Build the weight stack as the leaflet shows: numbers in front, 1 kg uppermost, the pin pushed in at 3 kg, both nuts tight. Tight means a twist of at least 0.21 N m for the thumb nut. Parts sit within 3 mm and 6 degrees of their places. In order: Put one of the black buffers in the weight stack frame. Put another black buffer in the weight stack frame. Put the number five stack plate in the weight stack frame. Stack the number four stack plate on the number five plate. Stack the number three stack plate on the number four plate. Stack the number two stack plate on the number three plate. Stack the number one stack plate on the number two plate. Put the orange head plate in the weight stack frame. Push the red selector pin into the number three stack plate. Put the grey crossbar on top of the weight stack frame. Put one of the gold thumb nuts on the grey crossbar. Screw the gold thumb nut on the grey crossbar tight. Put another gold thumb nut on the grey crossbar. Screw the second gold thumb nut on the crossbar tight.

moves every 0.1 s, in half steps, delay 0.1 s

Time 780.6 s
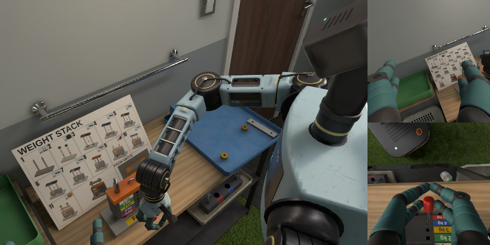C541 R486694358500600500425500434000t519496631i519509631m481517631r481483631e523619422 L452613301449507586583532547112t519566631i519434631m481434631r481566631e529667267

R491496517500494502500
R485496521500494502500
R485498521i500497499
R485498521
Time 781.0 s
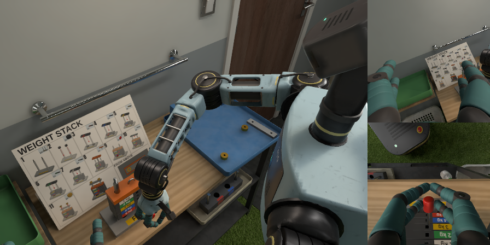C541 R484694360499600500427500432000t519496631i519509631m481517631r481483631e524618423 L452613301449507586583532547112t519566631i519434631m481434631r481566631e529667267

R484498523
R480498527
R474500534
R472500536
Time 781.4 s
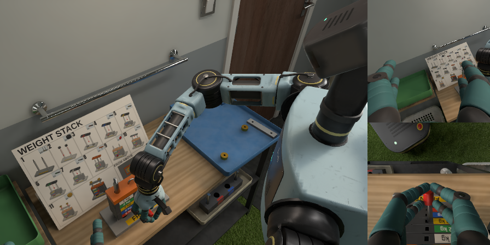C541 R481694364499600500427500432000t519496631i519509631m481513630r481486630e524618424 L452613301449507586582532547112t519566631i519434631m481434631r481566631e529667267

R474500534
R480498525t500499500i500498500m500498501r500501501
R487498517r500501501
R491498513i500497500m500498501r500502501
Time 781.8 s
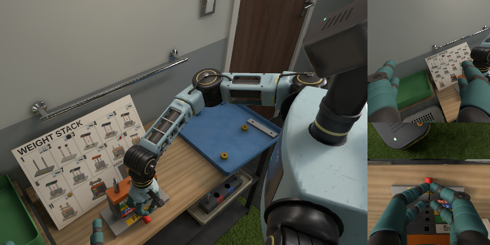C541 R476694369500600500427500432000t519495631i519509631m481510630r481488630e525618425 L452613301449507586583532547112t519566631i519434631m481434631r481566631e529667267

R493498511i500497500m500496501r500503501
Ri500497500m500496500r500503501
Rt500501500m500495500r500504500
Ri500500499m500497500r500505500
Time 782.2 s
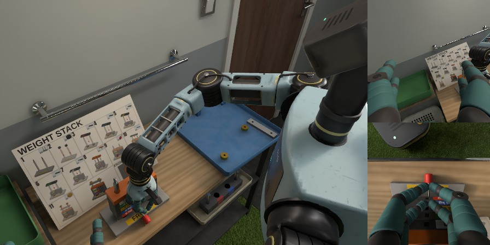C541 R475694371499600500427500432000t519494631i519508632m481507631r481491631e525618425 L452613301449507586583532547112t519566631i519434631m481434631r481566631e529667267

R502500502t500501499i500497498m500498499r500502499
Rt500506497i500490496m500492496r500508496
Rt500510496i500484493m500486493r500514493
Rt500507496i500487494m500489494r500511494
Rt500497499i500500498m500501498r500500498
Rt500485500i500513500m500514500r500488500
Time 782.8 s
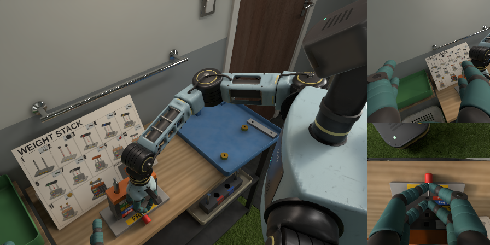C541 R475694371499600500427500432000t519495631i519506631m481504631r481493630e525618426 L452613301449507586583532547112t519566631i519434631m481434631r481566631e529667267

Rt500483501i500518501m500518501r500484501
hold
hold
Ri500503500r500497500
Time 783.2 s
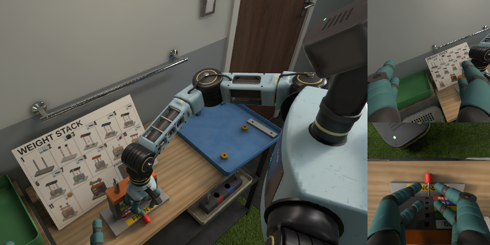C541 R475694371499600500427500432026t519479631i519520631m481519631r481480631e525618426 L452613301449507586583532547112t519566631i519434631m481434631r481566631e529667267

hold
Rt500501500
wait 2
R511506491504502504500
R519514481511504507500
R528528470515506511500
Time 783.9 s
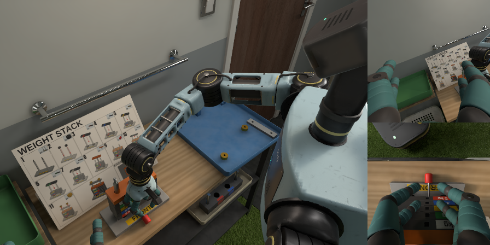C541 R475695371499600500427500432029t519478631i519523631m481523631r481477631e525618425 L452613301449507586583532547112t519566631i519434631m481434631r481566631e529667267

R532540464517506513500
R526552472513504511500
R519560483
R510558495502502504500
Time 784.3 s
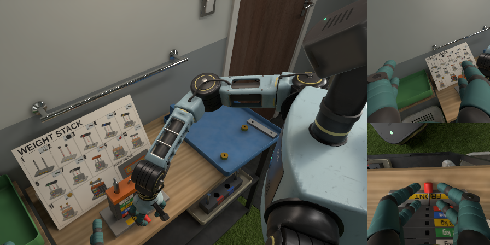C541 R479701366493599510425501434029t519478631i519523631m481523631r481477631e523620420 L452613301449507586582532547112t519566631i519434631m481434631r481566631e529667267

R504552500
R502540502
R502530502
R504518500
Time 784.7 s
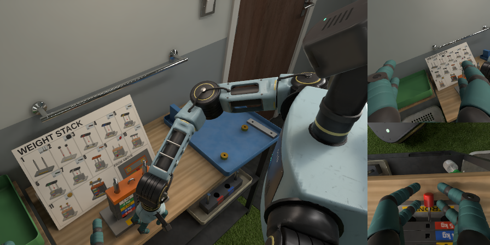C541 R480710365491599511424501435029t519478631i519523631m481523631r481477631e524624417 L452613301449507586583532547112t519566631i519434631m481434631r481566631e529667267

hold
hold
hold
Rt500505500i500494500m500494500r500505500
hold
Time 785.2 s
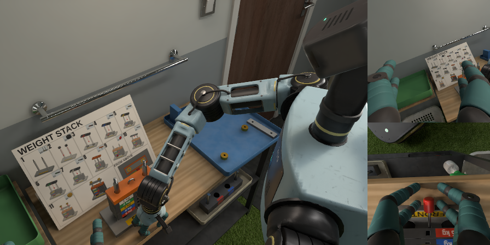C541 R480713365491599511424500435029t519478631i519523631m481523631r481477631e524626416 L452613301449507586583532547112t519566631i519434631m481434631r481566631e529667267

Rt500505500i500494500m500494500r500505500
Rt500505500i500494500m500494500r500505500
Rt500505500i500494500m500494500r500505500
Rt500505500i500494500m500499500r500499500
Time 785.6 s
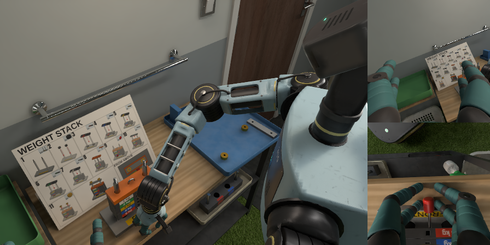C541 R480713365491599511424500435016t519484631i519516631m481517632r481482631e524626416 L452613301449507586583532547112t519566631i519434631m481434631r481566631e529667267

Rt500505500i500494500m500500499r500499500
Rt500505500i500494500
Rt500505500i500494500
Rt500506500i500495500
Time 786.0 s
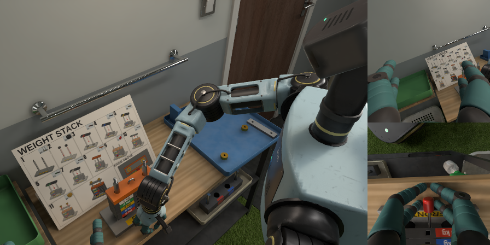C541 R480713365491599511424500435003t519490631i519509632m481517632r481481632e524626416 L452613301449507586583532547112t519566631i519434631m481434631r481566631e529667267

Rt500502499i500496498m500494498r500506498
Rt500505497i500490495m500488496r500513496
Rt500501498i500496497m500494498r500506498
R508498493
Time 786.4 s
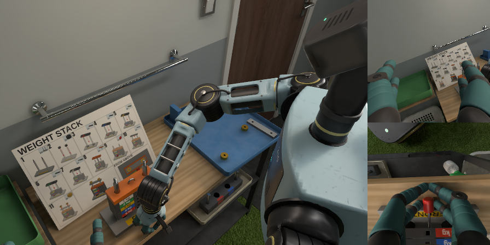C541 R480713365491599511424500435000t519493631i519506631m481516631r481482631e524626417 L452613301449507586583532547112t519566631i519434631m481434631r481566631e529667267

R515498487
R521496480
R523494478
R521484480496500496500
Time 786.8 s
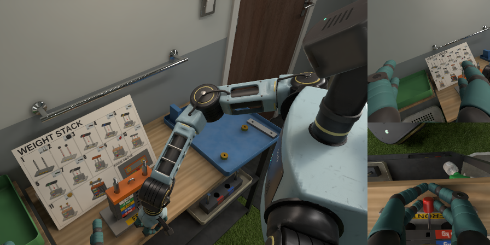C541 R482712363491599511424500435000t519493630i519506630m481516631r481482631e524626416 L452613301449507586583532547112t519566631i519434631m481434631r481566631e529667267

R517470485491500491500
R512454493483500485500
R506440500479500481500
R504432504476502480500
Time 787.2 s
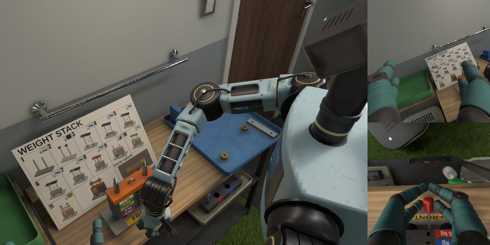C541 R485708360495600506424501435000t519493630i519506630m481516631r481482631e524624417 L452613301449507586583532547112t519566631i519434631m481434631r481566631e529667267

R504432504476502480500
R502440504479502481500
R502454504483500485500
R502472502489500491500
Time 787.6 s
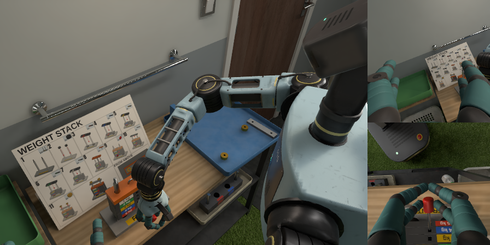C541 R485697360507600493423500436000t519493630i519506630m481516631r481482631e525621424 L452613301449507586583532547112t519566631i519434631m481434631r481566631e529667267

R502486502
hold
hold
hold
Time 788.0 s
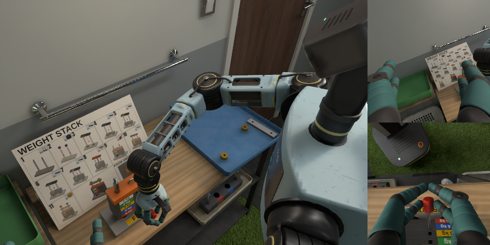C541 R485694360511599488424501436000t519493630i519506630m481516631r481482631e525621425 L452613301449507586583532547112t519566631i519434631m481434631r481566631e529667267

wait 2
R500500502
R496500506498502498500
R491500511496504498500
R489500515
R489500515
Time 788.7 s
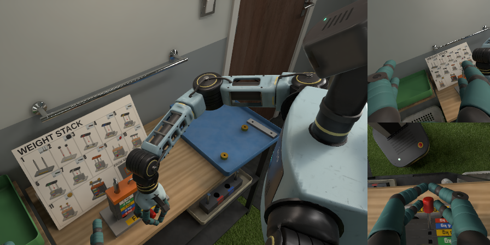C541 R484694361511599487423501436000t519493630i519506630m481516631r481482631e525621425 L452613301449507586583532547112t519566631i519434631m481434631r481566631e529667267

R491498513
R493498513
R497498508500500500500
hold
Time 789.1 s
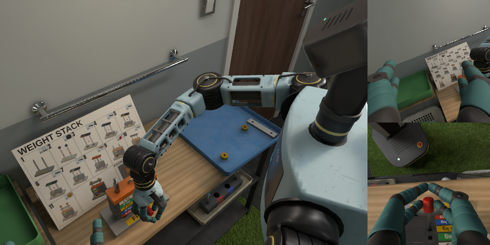C541 R482694363511598486422500437000t519493630i519506630m481516631r481482631e526621426 L452613301449507586583532547112t519566631i519434631m481434631r481566631e529667267

hold
hold
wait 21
R495498510
R487498517
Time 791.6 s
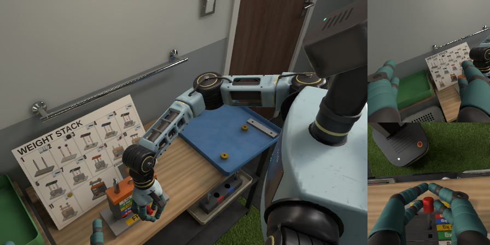C541 R482694363512598486422500437000t519493630i519506630m481516631r481482631e526621426 L452613301449507586583532547112t519566631i519434631m481434631r481566631e529667267

R484498523502500502500
R484500523506500506500
R483500521513500511500
R485502519517500515500
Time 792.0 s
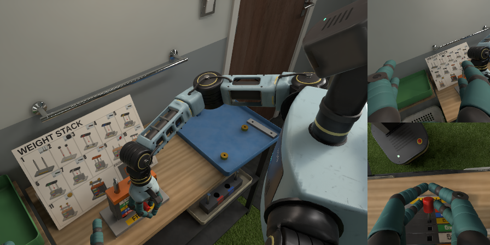C541 R479694367510599488422501437000t519493630i519506630m481516631r481482631e526621426 L452613301449507586583532547112t519566631i519434631m481434631r481566631e529667267

R489502517519500517500
R491502515517500515500
R493500513513500511500
R493500511
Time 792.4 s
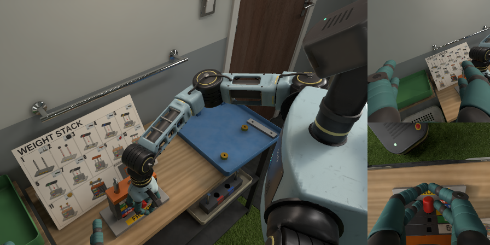C541 R476695370501600499422500437000t519493630i519506630m481516631r481482631e525619426 L452613301449507586583532547112t519566631i519434631m481434631r481566631e529667267

R495498510502500502500
R495498510
hold
hold
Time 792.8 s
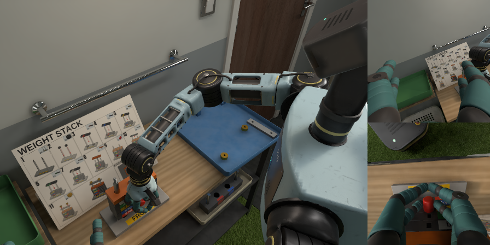C541 R475695371500600500422500437000t519493630i519506630m481516631r481482631e525618425 L452613301449507586583532547112t519566631i519434631m481434631r481566631e529667267

hold
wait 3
Rt500499500i500499499m500496499r500504499
Rt500493500i500507500m500500499r500500499
Rt500487501i500514501m500505500r500496500
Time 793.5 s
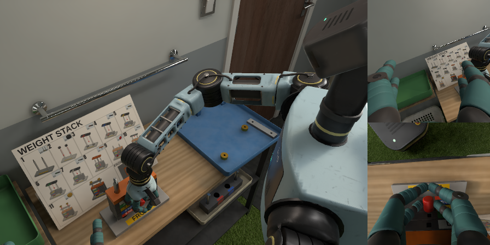C541 R475695371500600500422500437000t519492630i519506630m481516631r481482631e525618425 L452613301449507586583532547112t519566631i519434631m481434631r481566631e529667267

Rt500487501i500515501m500506500r500496500
Rr500496500
Rt500496500i500506500
Rr500499500
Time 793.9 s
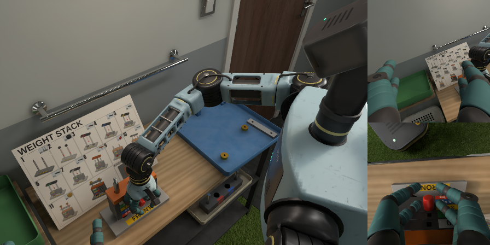C541 R475695372500600500422500437026t519478631i519521631m481522631r481478631e525618426 L452613301449507586583532547112t519566631i519434631m481434631r481566631e529667267

hold
hold
R508484493t500501500i500499500m500499500r500501500
R515466487t500505498i500493498m500494498r500506498
R529448482500506502500t500503500i500497500m500497500r500503500
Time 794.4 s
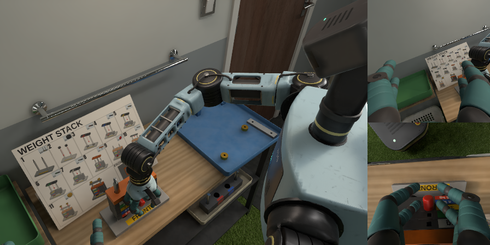C541 R475693371500600500422500437028t519478631i519522631m481522631r481478631e525618426 L452613301449507586583532547112t519566631i519434631m481434631r481566631e529667267

R545442487498512506500t500504499i500494499m500494499r500506499
R573456507495532514500t500499501i500501501m500501501r500498501
R596478531492550523500t500499501m500501501r500499501
R608500556488566523500
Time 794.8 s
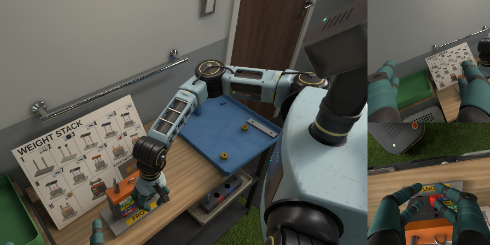C541 R483685370494600499416495446021t519481631i519518631m481518631r481482630e526613431 L452613301449507586583532547112t519566631i519434631m481434631r481566631e529667267

R610510574487576519500
R600514587487580509500
R589516598490584501500
R576518605494584494500
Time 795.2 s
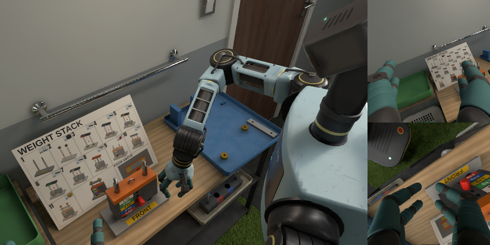C541 R500686382482598497402482487023t519480632i519519631m481520631r481480631e539613449 L452613301449507586583532547112t519566631i519434631m481434631r481566631e529667267

R566518612495584490500
R560518616499584488500
R558518616499584488500
R560518616501584488500
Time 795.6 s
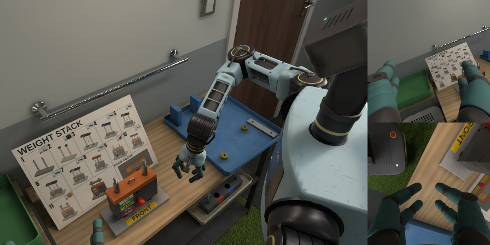C541 R511689401487599502407487535023t519480632i519519631m481520631r481480631e556614461 L452613301449507586583532547112t519566631i519434631m481434631r481566631e529667267

R560516616503584490500
R560516616505584492500
R562516616508584493500
R566518616508584495500
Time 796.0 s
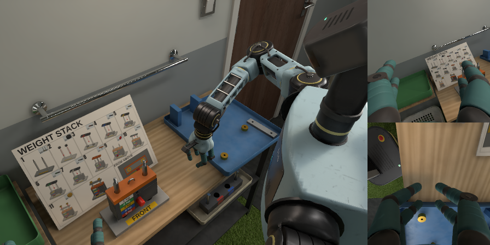C541 R521692421495600507434491575023t519480632i519519631m481520631r481480631e573614468 L452613301449507586583532547112t519566631i519434631m481434631r481566631e529667267

R570516615508582497500
R578516613508578499500
R584514610508574501500
R590514606508568503500
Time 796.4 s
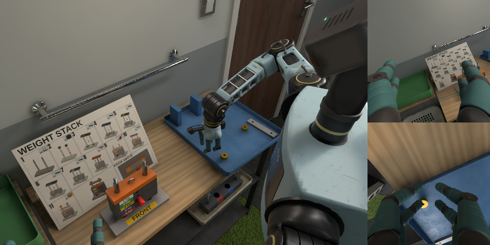C541 R533695440501599512476488596023t519480632i519519631m481520631r481480631e592612469 L452613302449507586583532547112t519566631i519434631m481434631r481566631e529667267

R593512602508566505500
R595512599509562507500
R597510597507562510500e600474463
R597510597507562510500e593478459
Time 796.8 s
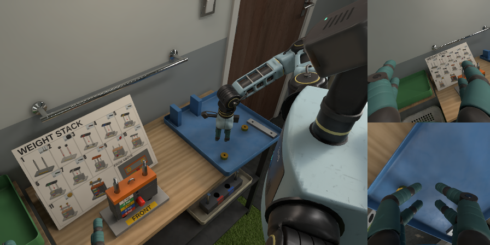C541 R548697458502599515515484598023t519480632i519519631m481520631r481480631e610607466 L453613302449507586583532547112t519566631i519434631m481434631r481566631e529667267

R595510596507562510500e581482456
R588510588507556510500
R580510579507550508500
R560506560504538506500
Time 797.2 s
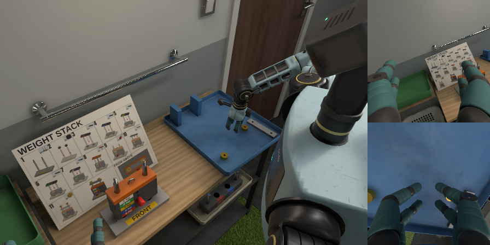C541 R564699474502598518549483586023t519480632i519519631m481520631r481480631e625603459 L453613302449507586583532547112t519566631i519434631m481434631r481566631e529667267

R543504543504528504500
R524502522
R513500509
hold
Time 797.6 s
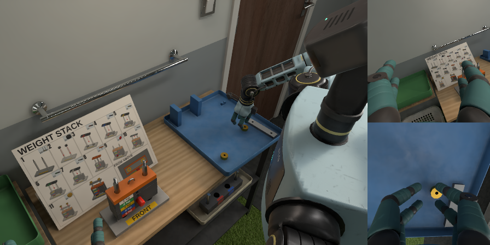C541 R571700482503598519562483577023t519480632i519519631m481520631r481480631e629602455 L453613302449507586582532547112t519566631i519434631m481434631r481566631e529667267

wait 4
R500500498
R498500496
hold
hold
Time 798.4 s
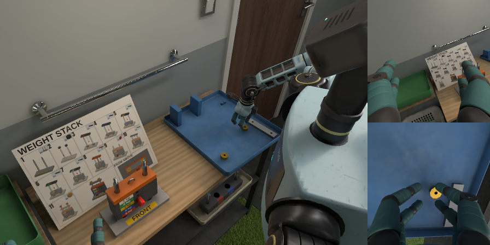C541 R571700482503598519562483576023t519480632i519519631m481520631r481480631e630601455 L453613302449507586582532547112t519566631i519434631m481434631r481566631e529667267

R502498498
hold
hold
R502516498
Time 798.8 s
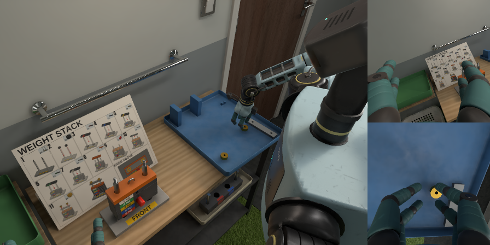C541 R571700481503598519562483577023t519480632i519519631m481520631r481480631e629601455 L453613302449507586582532547112t519566631i519434631m481434631r481566631e529667267

R502532498498502502500
R500544498
R500542498
R500532502
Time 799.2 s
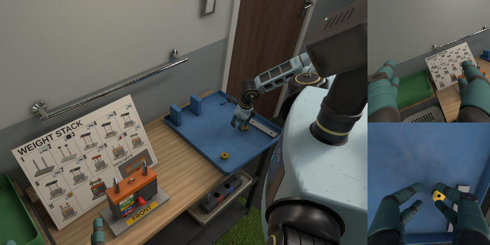C541 R571705481503598518563484576023t519480632i519519631m481520631r481480631e627602457 L453613302449507586582532547112t519566631i519434631m481434631r481566631e529667267

R502522506
R503510518
R504508528e494508504
R504508534e498508502
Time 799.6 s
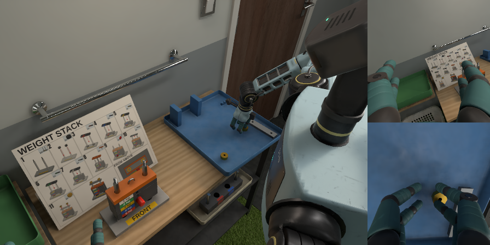C541 R571708483503598519563484576023t519480632i519519631m481517630r481480631e625603459 L453613301449507586582532547112t519566631i519434631m481434631r481566631e529667267

R502508532m500505502e498510502
R502506522m500507503e498504500
R501502514m500510504
R503490508m500512505
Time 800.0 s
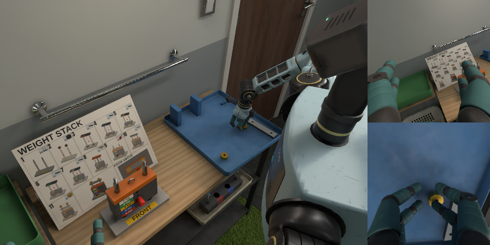C541 R571708487503598518563484576023t519480632i519519631m481513628r481480631e624604459 L453613301449507586582532547112t519566631i519434631m481434631r481566631e529667267

R502478506m500513505
R502466502m500510503
R502458500m500500499
R502468498m500496498
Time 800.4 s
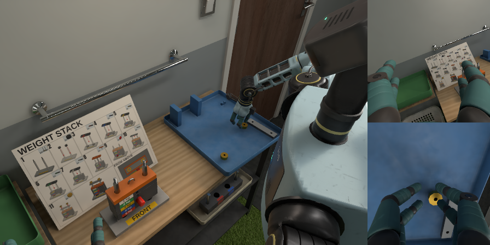C541 R572705488503598518563484576023t519480632i519519631m481525633r481480631e626603458 L453613302449507586582532547112t519566631i519434631m481434631r481566631e529667267

hold
Rm500497499
hold
hold
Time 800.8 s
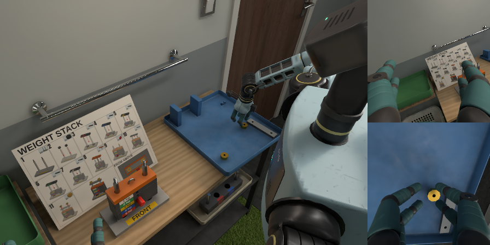C541 R572702488503598518563484576023t519480632i519519631m481521631r481480631e628602456 L453613302449507586582532547112t519566631i519434631m481434631r481566631e529667267

hold
R508496505
R519492513
R532488524
R538484531
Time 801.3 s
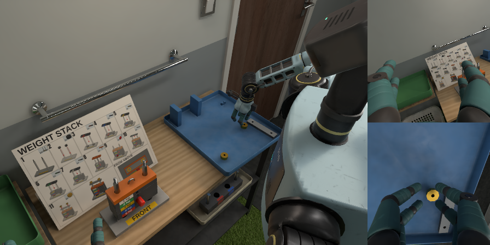C541 R573701489502598518563484576023t519480632i519519631m481520631r481480631e629602456 L452613302449507586582532547112t519566631i519434631m481434631r481566631e529667267

R536486530e519496485
R530488524e515498487
R517494513e508502493
hold
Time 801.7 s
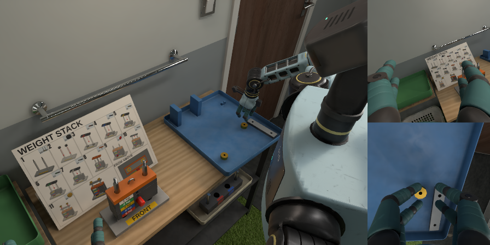C541 R578699494502598518563484576023t519480632i519519631m481520631r481480631e632601453 L453613302449507586582532547112t519566631i519434631m481434631r481566631e529667267

hold
hold
R508514495
R513532491
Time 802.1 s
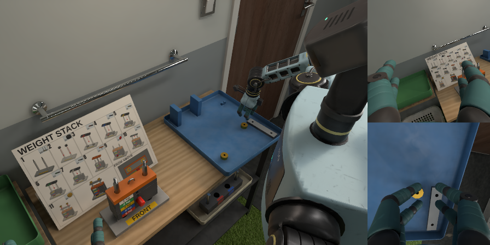C541 R579699495502598518563484576023t519480632i519519631m481520631r481480631e632601453 L453613302449507586582532547112t519566631i519434631m481434631r481566631e529667267

R513546491
R510548493502500500500
R506540498
R504528504
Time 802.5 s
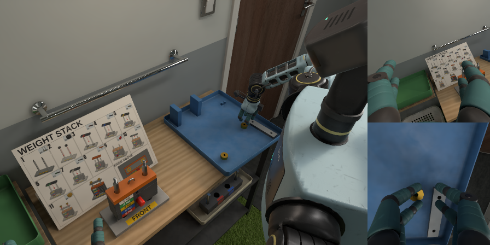C541 R581706494503598519563484576023t519480632i519519631m481520631r481481631e630602455 L453613302449507586582532547112t519566631i519434631m481434631r481566631e529667267

R503516516
R502510526500500500500r500492503
R502504532r500492502
R502502528r500492502
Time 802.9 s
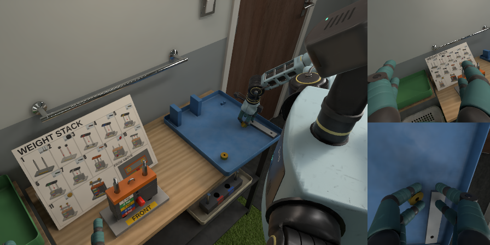C541 R582709496503598519563484576023t519480632i519519631m481520631r481484630e628603457 L453613302449507586582532547112t519566631i519434631m481434631r481566631e529667267

R503498520
R503494510r500495501
R500484504r500497501e510500493
R500474502r500501500e519500487
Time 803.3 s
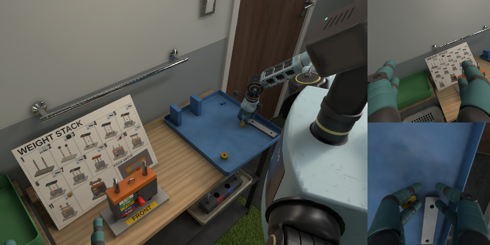C541 R582709500503598519563484576023t519480632i519519631m481520631r481477632e627603457 L453613302449507586582532547112t519566631i519434631m481434631r481566631e529667267

R500462500r500503500
R502458498
R502468498r500502499
hold
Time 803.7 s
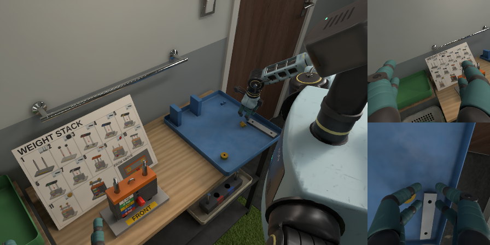C541 R582703500503598519563484576023t519480632i519519631m481520631r481479632e630603455 L453613302449507586582532547112t519566631i519434631m481434631r481566631e529667267

hold
hold
R507512489
R511524479
R511534479
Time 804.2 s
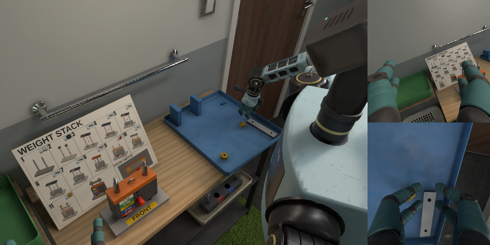C541 R582702500503598519563484576023t519480632i519519631m481520631r481480631e631602454 L453613302449507586582532547112t519566631i519434631m481434631r481566631e529667267

R505536488
R502530494
R495520492
R487510487
